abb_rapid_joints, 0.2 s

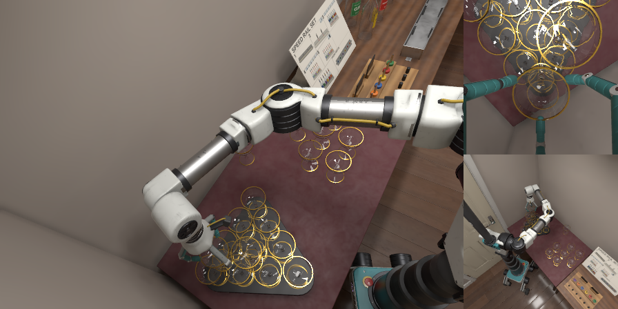R joints 84 21 -81 69 -98 94 142, 614 -31 251, 0 0 -100, 9 100 0, 81, tips 0 -46 199, 41 24 199, -41 23 199. Torso joints 413. Base. Camera 378 147 1069, 21 -51 -83, -98 -7 -20
MoveAbsJ [84.0,21.2,-80.8,69.0,-98.4,93.8,142.1], vmax, fine, tool0;
g_MoveTo 81.4;
Set_thumb [0.0,-46.4,199.0];
Set_index [41.0,23.7,199.4];
Set_middle [-41.3,23.4,199.4];
Set_torso [413.3];
Set_base [0.0,0.0,0.0];

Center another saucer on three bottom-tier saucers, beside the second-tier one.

MoveAbsJ [83.9,21.3,-80.9,69.2,-98.4,93.7,142.2], vmax, fine, tool0;
g_MoveTo 66.5;
Set_thumb [0.0,-31.1,197.1];
Set_index [21.5,12.4,196.5];
Set_middle [-21.1,10.8,195.5];
Set_base [0.0,0.1,0.0];
